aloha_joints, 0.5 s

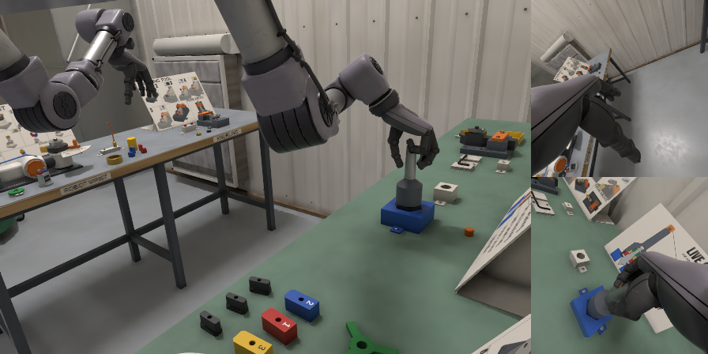R joints 12 15 78 -22 -85 81, 472 -489 147, -1 0 -100, 12 -99 0, 28, tips 15 25 124, 22 69 125, 5 69 125, -11 40 66, -27 38 59. L joints 22 -5 102 -5 -87 -1, 574 245 294, 0 0 -100, -100 0 0, 96, tips 15 12 123, 26 -105 124, 5 -106 125, -16 -106 122, -40 -102 103. Torso joints 645. Base. Camera -405 -444 455, 88 30 -36, 29 -95 -8
[0.388, -0.083, 1.780, -0.080, -1.521, -0.017, 1.00, 0.015, 0.012, 0.123, 0.026, -0.105, 0.124, 0.005, -0.106, 0.125, -0.016, -0.106, 0.122, -0.040, -0.102, 0.103, 0.217, 0.264, 1.362, -0.383, -1.485, 1.416, 0.30, 0.015, 0.025, 0.124, 0.022, 0.069, 0.125, 0.005, 0.069, 0.125, -0.011, 0.040, 0.066, -0.027, 0.038, 0.059, 0.645, 0.000, 0.000, 0.000]

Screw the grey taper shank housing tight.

[0.387, -0.084, 1.780, -0.082, -1.520, -0.017, 1.00, 0.015, 0.012, 0.123, 0.026, -0.105, 0.124, 0.005, -0.106, 0.125, -0.016, -0.106, 0.122, -0.040, -0.102, 0.103, -0.041, 0.520, 1.624, 0.208, -1.000, 0.525, 0.29, 0.015, 0.025, 0.124, 0.022, 0.069, 0.126, 0.005, 0.069, 0.126, -0.011, 0.040, 0.065, -0.027, 0.038, 0.059, 0.645, 0.000, 0.000, 0.000]
